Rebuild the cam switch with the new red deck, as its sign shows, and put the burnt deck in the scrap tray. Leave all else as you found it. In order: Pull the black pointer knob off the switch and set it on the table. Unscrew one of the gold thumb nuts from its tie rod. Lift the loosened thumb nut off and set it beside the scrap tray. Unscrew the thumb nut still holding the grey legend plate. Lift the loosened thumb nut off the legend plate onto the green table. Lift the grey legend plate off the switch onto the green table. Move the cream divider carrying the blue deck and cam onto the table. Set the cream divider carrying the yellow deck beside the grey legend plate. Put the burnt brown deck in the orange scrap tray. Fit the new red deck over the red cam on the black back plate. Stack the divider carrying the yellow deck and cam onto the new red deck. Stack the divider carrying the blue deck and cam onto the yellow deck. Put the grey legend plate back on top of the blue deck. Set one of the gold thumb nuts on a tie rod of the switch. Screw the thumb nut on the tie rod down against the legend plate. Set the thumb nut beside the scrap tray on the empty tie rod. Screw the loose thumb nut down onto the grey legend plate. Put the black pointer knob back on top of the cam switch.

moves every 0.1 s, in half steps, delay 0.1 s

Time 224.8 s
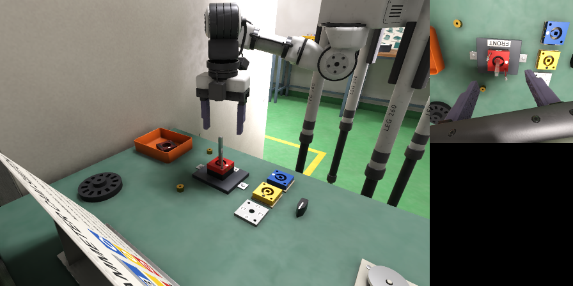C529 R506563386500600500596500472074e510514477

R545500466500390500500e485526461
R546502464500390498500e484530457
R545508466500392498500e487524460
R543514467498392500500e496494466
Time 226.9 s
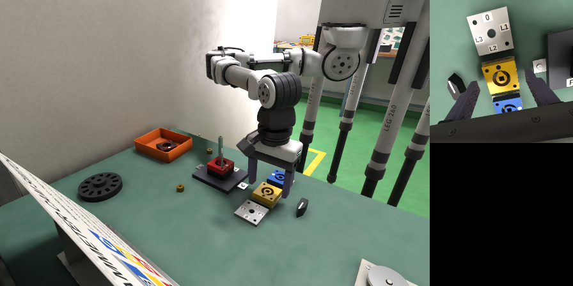C529 R532593367500600500421500561074e504537454

R500524500
R500512500
hold
hold
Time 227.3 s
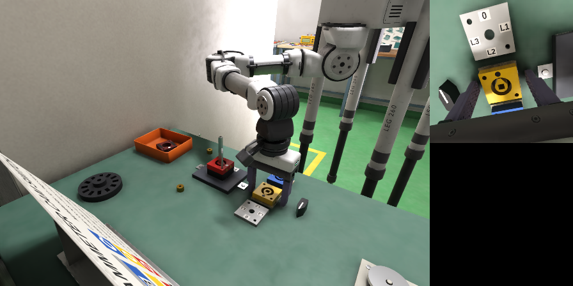C529 R532598367500600500421500561074e505540454

R500500500500500500460
R500500500500500500460
R500500500500500500460
hold
R500500500500500500460
R500500500500500500490
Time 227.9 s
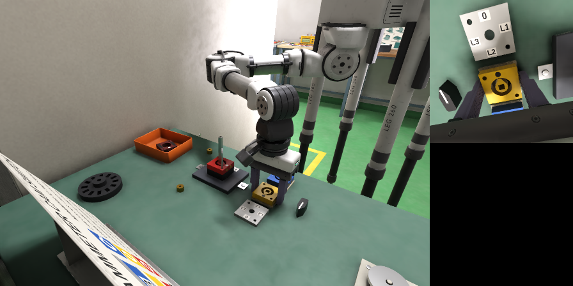C529 R532598367500600500421500561055e505540454

R500498500500500500490
R500488500500500500490
R500474500
R498448501e499484504
R495426505e499472506
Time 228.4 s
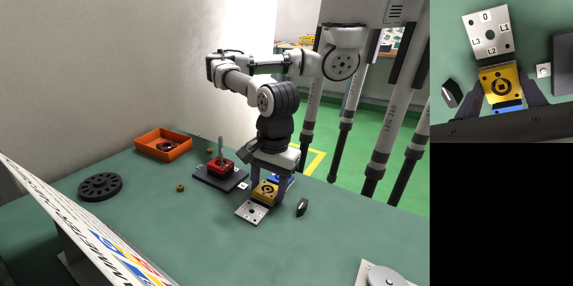C529 R532595367500600500421500561055e504538454

R485414513
R474412521500500500500
R459418531
R446432542e509452549
